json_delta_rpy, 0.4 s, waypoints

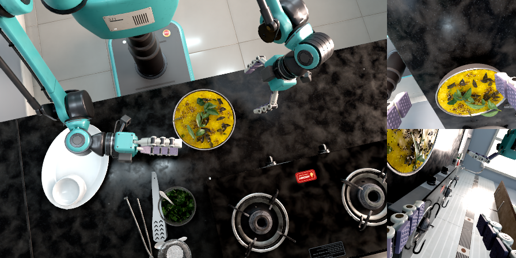R 634 73 1055, 25 95 -18, -9 21 97, 80. L 512 338 1022, -1 -37 -93, 100 -3 0, 116. Camera 738 112 1863, -18 3 -98, 22 98 -1

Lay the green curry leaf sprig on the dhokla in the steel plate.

{"done": true}
